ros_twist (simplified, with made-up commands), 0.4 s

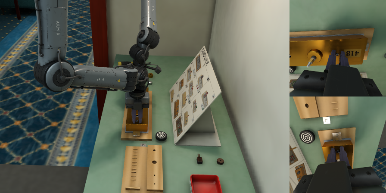R 251 -84 71, 0 0 -100, -100 -10 0, 15. L 251 116 72, 1 0 -100, 23 97 0, 15. Base. Camera 288 -1109 849, -1 84 -54, 100 2 2

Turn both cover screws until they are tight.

right_twist: {linear: {x: -0.001, y: 0.002, z: 0.000}, angular: {x: 0.00, y: 0.00, z: 0.58}}
right_gripper: {position: 0.023}
left_twist: {linear: {x: -0.004, y: -0.001, z: -0.001}, angular: {x: -0.01, y: 0.02, z: 0.60}}
left_gripper: {position: 0.022}
cmd_vel: {linear: {x: 0.000, y: 0.000}, angular: {z: 0.000}}
